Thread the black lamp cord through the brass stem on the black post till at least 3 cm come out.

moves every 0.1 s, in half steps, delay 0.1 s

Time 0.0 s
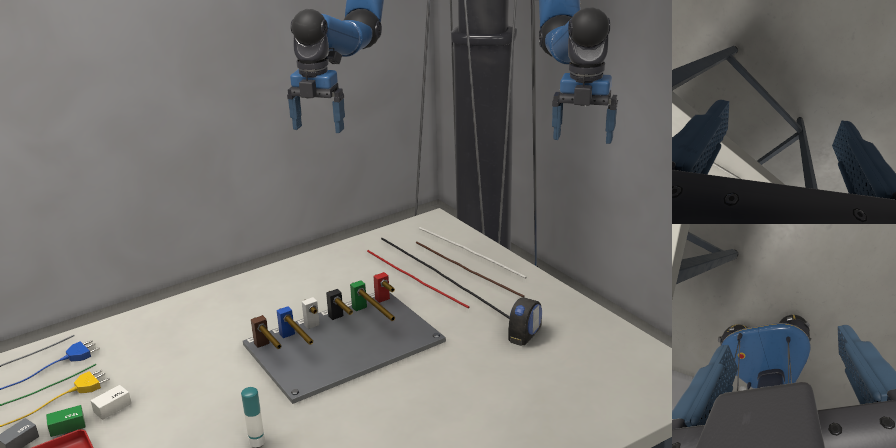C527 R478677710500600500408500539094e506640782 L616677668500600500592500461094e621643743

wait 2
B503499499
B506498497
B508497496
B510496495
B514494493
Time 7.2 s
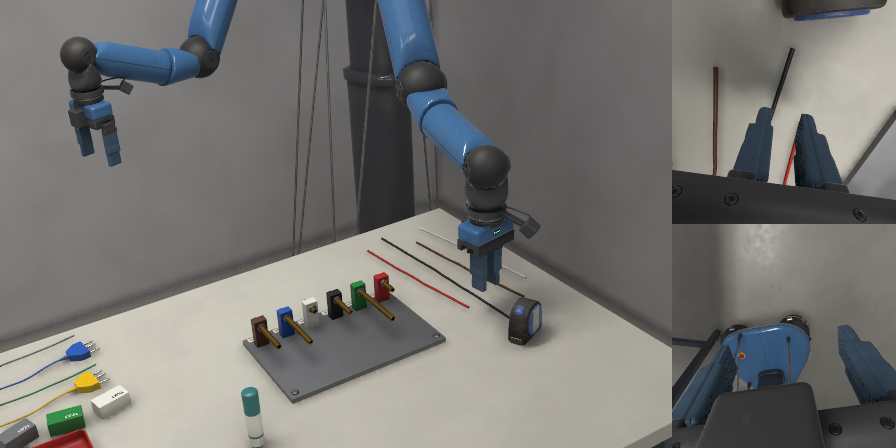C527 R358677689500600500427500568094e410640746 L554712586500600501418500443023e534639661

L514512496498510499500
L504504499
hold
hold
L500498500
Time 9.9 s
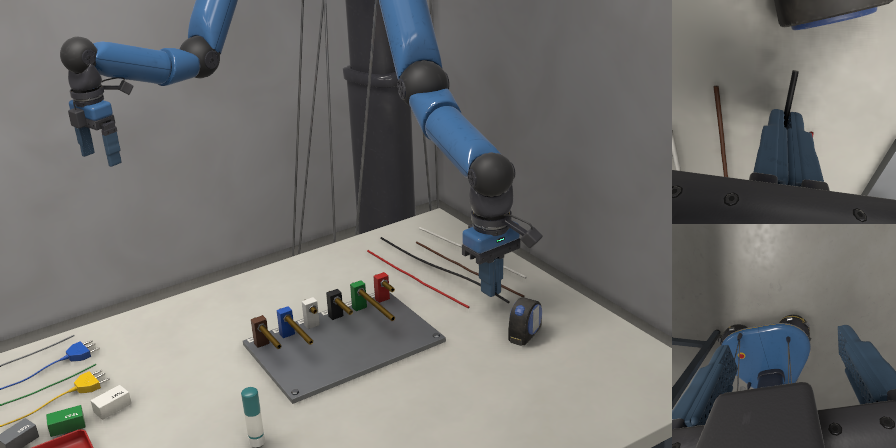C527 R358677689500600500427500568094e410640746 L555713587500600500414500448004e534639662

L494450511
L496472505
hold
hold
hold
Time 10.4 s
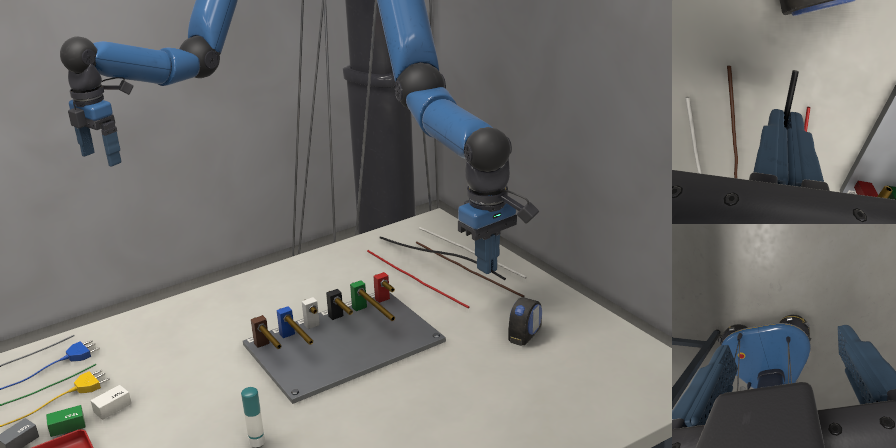C527 R358677689500600500427500568094e410640746 L554704589500600500414500448004e532641665

hold
L488486515
L475470529
L459458545500502500500
L445454553
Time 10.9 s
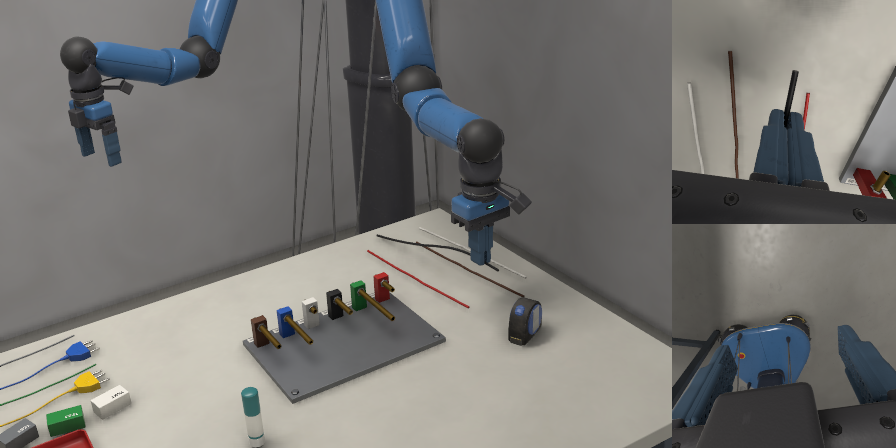C527 R358677689500600500427500568094e410640746 L549698594500600500414500449004e529645672

L433464546502502501500
L422480536
L411498524502502501500
L404508515
L400512512
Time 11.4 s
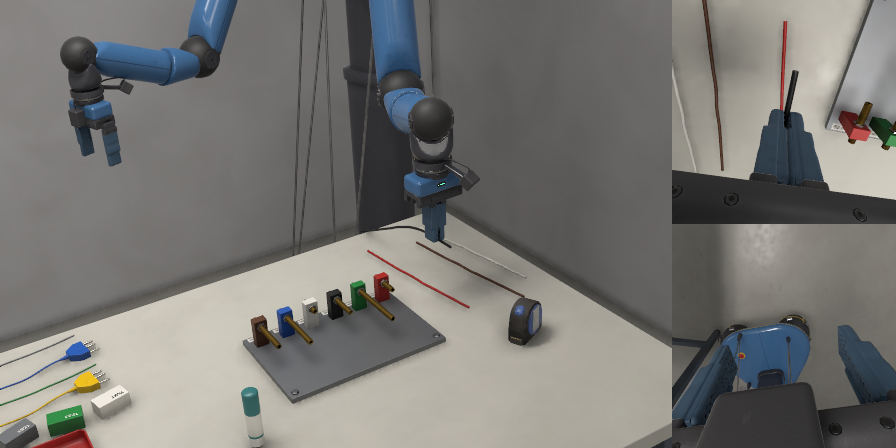C527 R358677689500600500427500568094e410640746 L526694603500600500413501450004e522649682

L400514513
L402512514499502502500
L402510514
L402512514
L402512514500502500500
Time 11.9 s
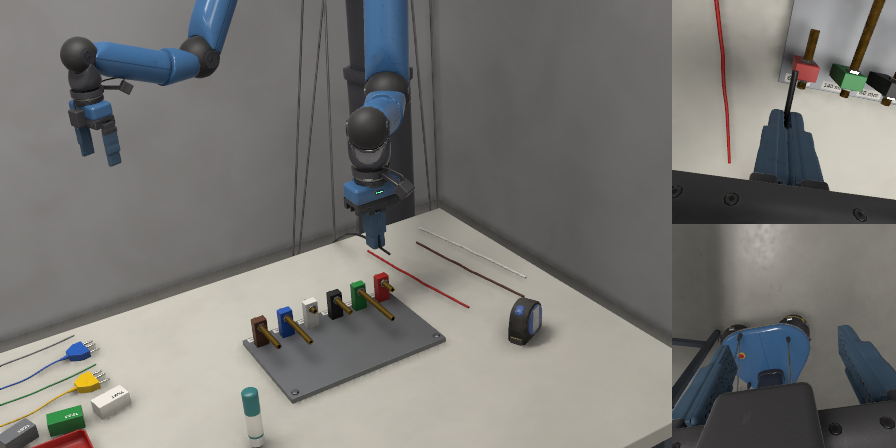C527 R358677689500600500427500568094e410640746 L499698607500600500413500451004e515649684

L400512512
L403512510499502502500
L418520505
L435528498
L460536486
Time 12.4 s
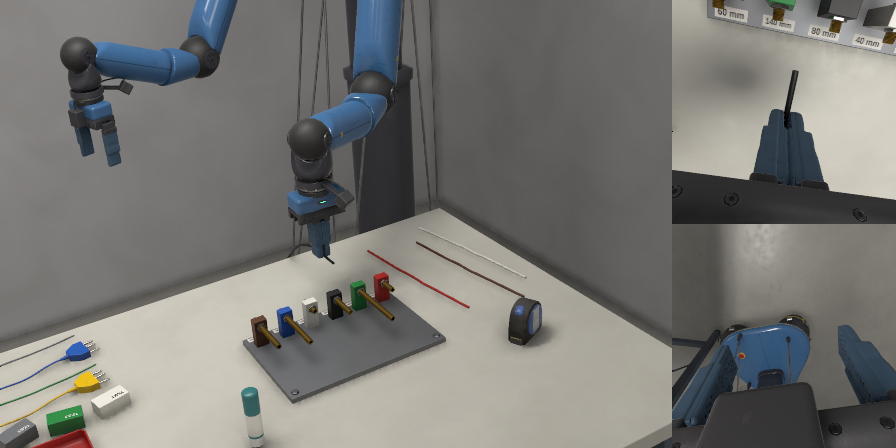C527 R358677689500600500427500568094e410640746 L475703609500600500412500452004e508648681

L485540478
L501530473
L507520473
L509510475
L509506480
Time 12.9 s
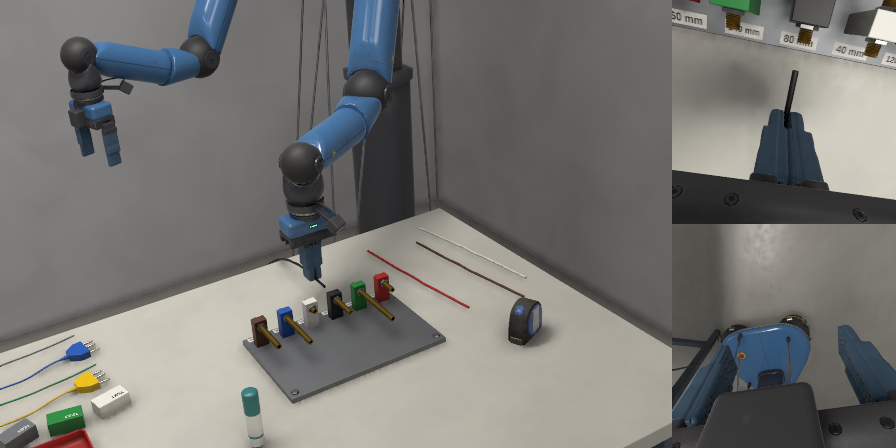C527 R358677689500600500427500568094e410640746 L474710602500600500412500452004e506645675

L507502487
hold
hold
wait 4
L501500498
L502502494
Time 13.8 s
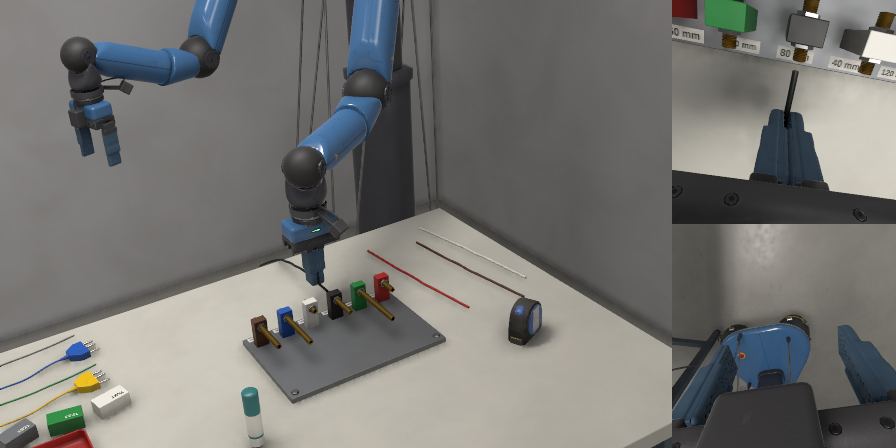C527 R358677689500600500427500568094e410640746 L475711600500600500412500452004e506645674

L503500491
L507498487
L510500484
L511500481
L512498477
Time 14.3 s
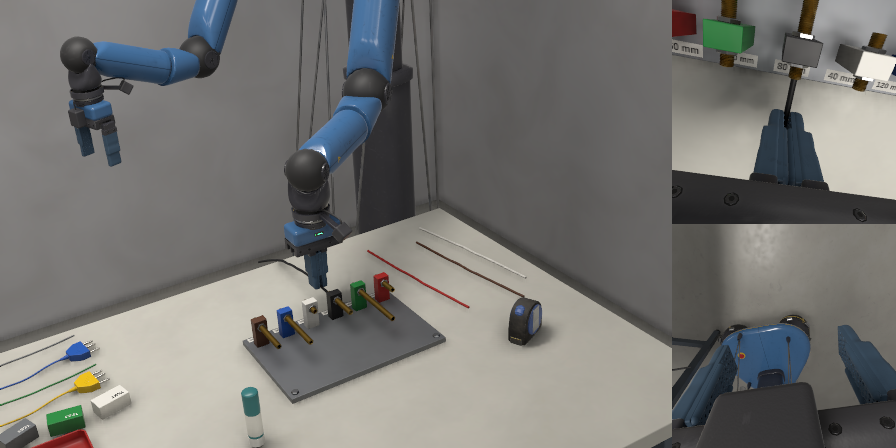C527 R358677689500600500427500568094e410640746 L477711596500600500412500452004e506643670

L512498479
L510500482
L509500486500500500510
hold
hold
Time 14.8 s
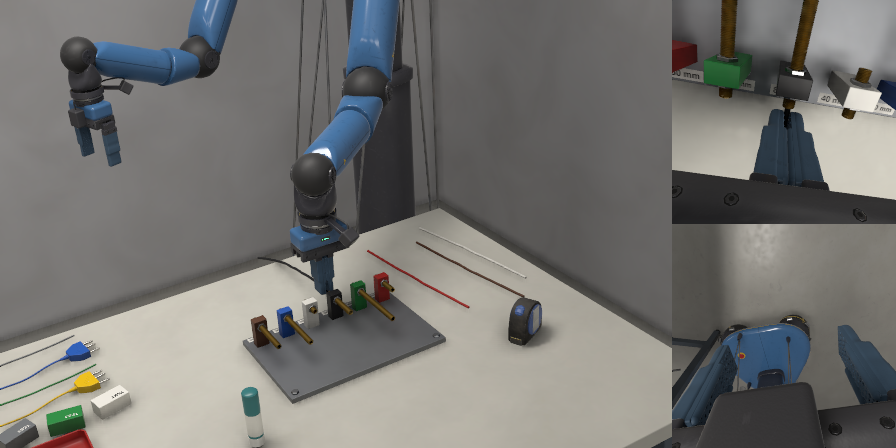C527 R358677689500600500427500568094e410640746 L479711592500600500412500452004e506641667

L500500500
hold
hold
L499500502500500500510
L493504514497500497500
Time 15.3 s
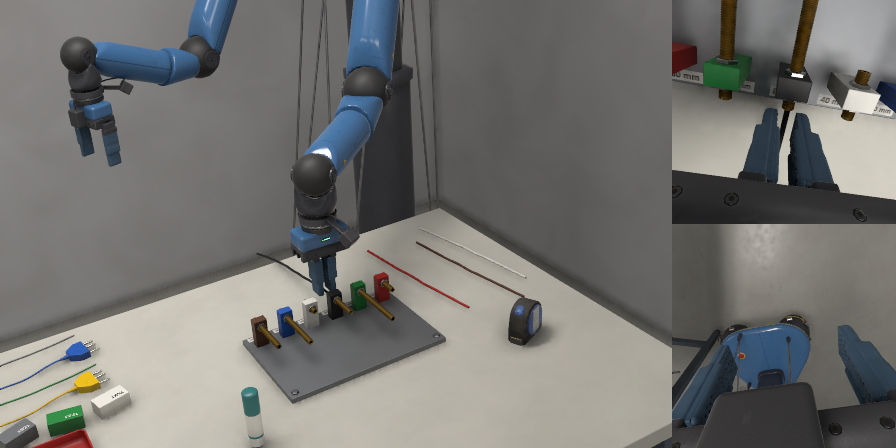C527 R358677689500600500427500568094e410640746 L479711592500600500412500452024e506641667

L485508531493502495500
L478512545487502493500
L471516553484500492500
L469516559484500492500
L472516556486500491500
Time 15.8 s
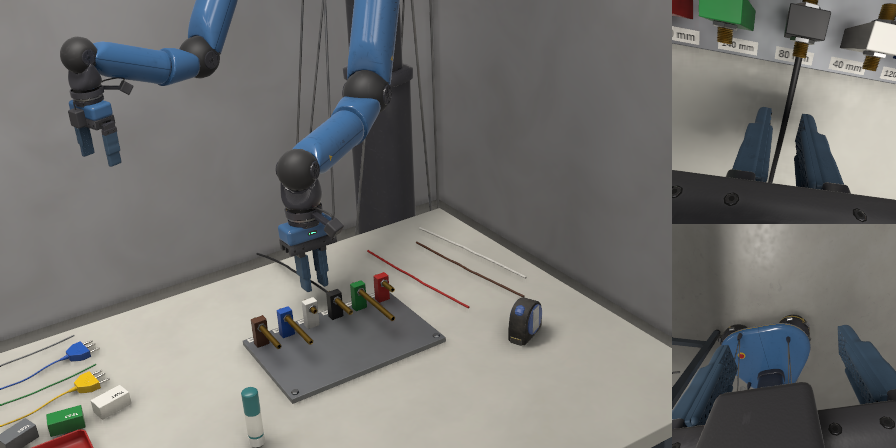C527 R358677689500600500427500568094e410640746 L473715604506599488412500453024e506647681

L475514546488500492500
L481512536491500495500
L491506520494500498500
hold
L500500500
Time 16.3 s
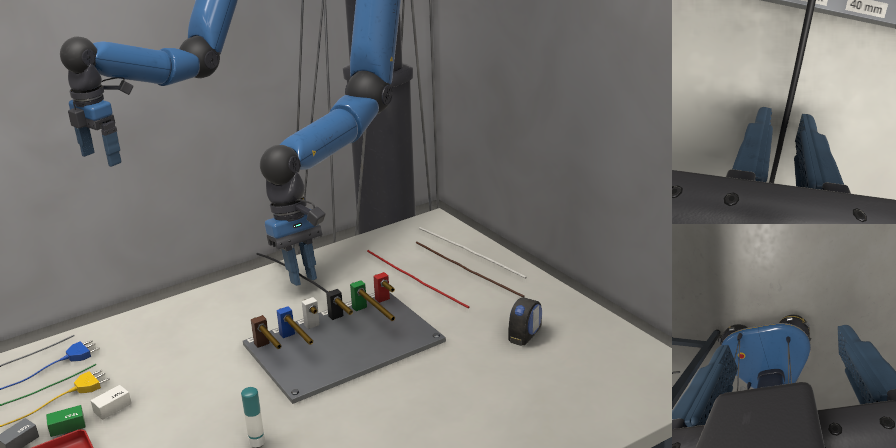C527 R358677689500600500427500568094e410640746 L468717612511598481412500453024e507650689

hold
L500500500500500500476
hold
hold
hold
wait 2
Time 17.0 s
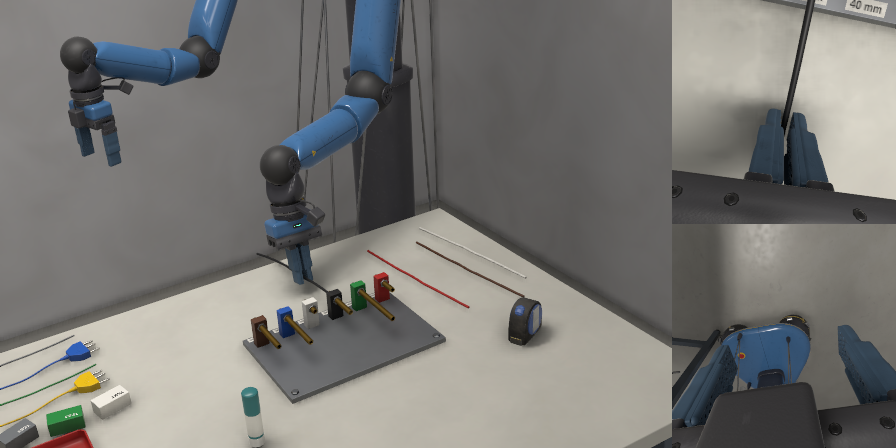C527 R358677689500600500427500568094e410640746 L468717612511598481412500453004e507650688

hold
hold
L503498499502500501500
L507496486504500501500
L514494473507500505500
L518492466511500506500
